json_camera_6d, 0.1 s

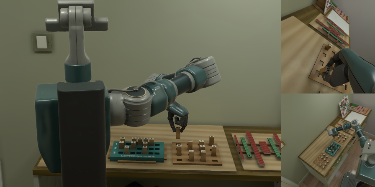R 157 150 1951, 0 95 31, 99 4 -12, 5, tips 15 32 124, 16 60 125, 7 43 68, -9 40 61, -20 39 55. Base. Camera 830, 0 -95 -31
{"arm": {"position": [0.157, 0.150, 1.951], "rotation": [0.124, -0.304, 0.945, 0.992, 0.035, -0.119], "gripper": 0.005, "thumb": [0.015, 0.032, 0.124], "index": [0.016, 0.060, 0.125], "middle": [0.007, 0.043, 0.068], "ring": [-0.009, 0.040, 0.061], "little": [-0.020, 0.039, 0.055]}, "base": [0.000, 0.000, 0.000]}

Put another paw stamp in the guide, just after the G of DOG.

{"arm": {"position": [0.146, 0.123, 1.930], "rotation": [-0.119, -0.304, 0.945, 0.993, -0.039, 0.113], "gripper": 0.000, "thumb": [0.017, 0.045, 0.120], "index": [0.017, 0.048, 0.121], "middle": [0.007, 0.043, 0.065], "ring": [-0.009, 0.040, 0.058], "little": [-0.021, 0.039, 0.053]}, "base": [0.000, 0.000, 0.000]}
